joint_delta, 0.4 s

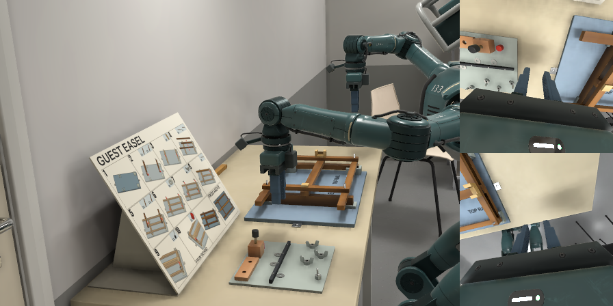R joints 131 55 -108 118 -62 94 61, 362 -222 974, 0 -1 -100, -1 -100 1, 30. L joints 96 64 -88 83 -88 98 13, 490 419 879, 0 0 -100, -11 -99 0, 27. Torso joints 256. Base. Camera 214 1632 1323, 30 -92 -26, -95 -29 -6

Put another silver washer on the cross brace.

L488554509386478498378500
